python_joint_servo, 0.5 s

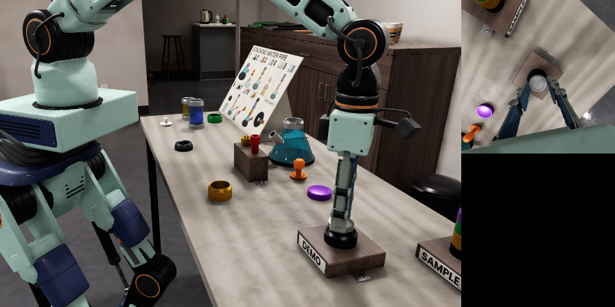R joints 5 56 0 67 -1 58 -3, 655 -53 864, -1 -1 -100, -2 -100 1, 41. Torso joints 355. Base. Camera 702 -670 1192, -35 87 -35, 92 38 1
arm.servo_j([0.086, 0.971, 0.008, 1.171, -0.015, 1.007, -0.052])
arm.gripper.move(0.041)
torso.move(0.355)
base.move(0.000, 0.000, 0.000)

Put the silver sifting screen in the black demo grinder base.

arm.servo_j([0.087, 0.991, 0.010, 1.172, -0.014, 0.979, -0.053])
arm.gripper.move(0.033)
